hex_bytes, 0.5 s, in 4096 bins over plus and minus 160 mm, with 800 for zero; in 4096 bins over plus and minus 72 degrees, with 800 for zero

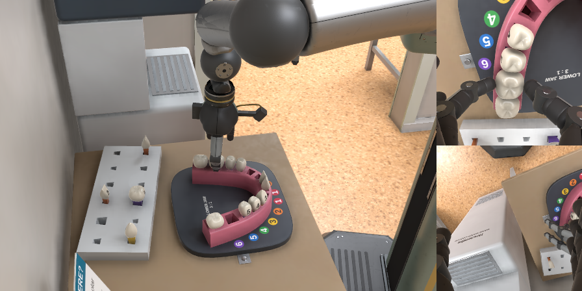R 153 519 1007, 0 100 0, -12 0 -99, 126, tips 0 -75 145, 23 74 147, 0 74 147, -23 74 147. L 9 714 841, -1 100 -1, -9 -1 -100, 30, tips 0 25 144, 23 -79 144, 0 -22 146, -23 -79 145. Camera 790, 1 63 78, 100 -2 0

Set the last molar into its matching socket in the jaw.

8058017FE80080080000080080080080080080080080080080080080065E91C63A80A7FC9FAAB880082A8008006E574E8007BC8058006FB74C
